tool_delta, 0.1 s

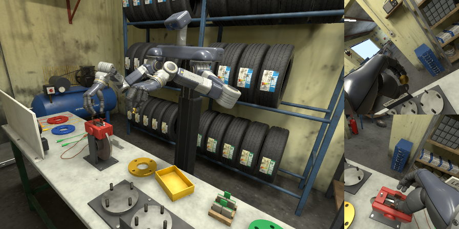R -349 299 817, 25 94 -24, -62 -3 -79, 26, tips 15 27 125, 24 67 125, 7 68 126, -10 40 66, -21 39 60. L -138 226 661, -26 90 -36, 54 45 71, 19, tips 15 -30 124, 23 -64 125, 6 -63 125, -10 -43 56, -22 -42 51. Base. Camera 1379, 2 34 94, 100 -5 0

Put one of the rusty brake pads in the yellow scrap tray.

R494519510503504501501t500500500i500500500m500500500r500500500l500500500 L500500500500500500485t502486496i499509497m500505498r500500500l500500500 B500500500
